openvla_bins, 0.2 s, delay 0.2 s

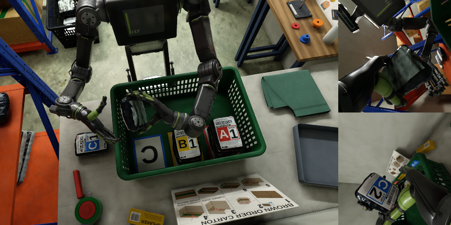R -207 22 823, 94 -28 -19, 28 96 -2, 96, tips 15 -37 107, 21 130 107, 4 130 109, -12 130 104, -30 124 85. L -125 9 779, -95 29 -15, 30 95 -4, 96, tips 15 17 120, 21 -118 116, 5 -116 120, -12 -114 118, -28 -111 98. Base. Camera 1087, -1 -41 -91

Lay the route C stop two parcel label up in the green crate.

129 128 128 128 129 128 255 128 128 128 128 128 128 128 128 128 128 128 128 128 128 128 128 128 127 128 128 128 255 128 128 128 128 128 128 128 128 128 128 128 128 128 128 128 128 128 128
